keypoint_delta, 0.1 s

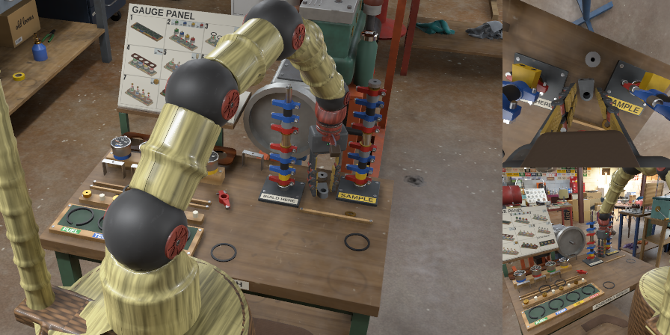R 209 993 1299, 0 100 0, 99 0 15, 41. Camera 1806, 1 59 81, 100 -2 0

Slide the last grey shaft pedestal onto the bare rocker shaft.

R500502500522499502479500496
